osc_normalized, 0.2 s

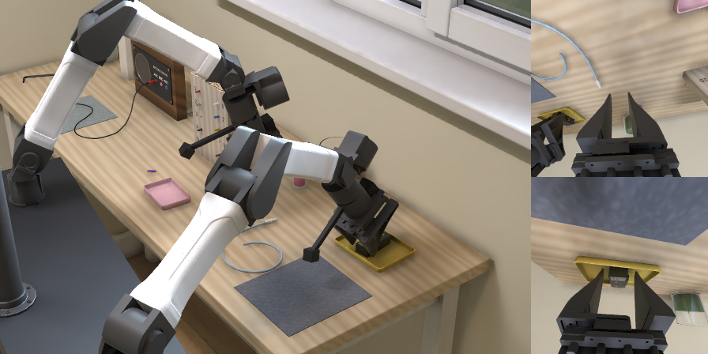R 611 -47 20, 57 13 -81, -23 97 -1, 52. L 477 186 84, 31 1 -95, 5 100 2, 28. Camera -184 -1215 1008, 39 77 -51, 89 -45 -1

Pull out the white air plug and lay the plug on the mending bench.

[-0.015, -0.008, -0.008, -0.008, 0.019, 0.000, -0.39, 0.000, 0.000, 0.000, 0.000, 0.000, 0.000, 0.25]
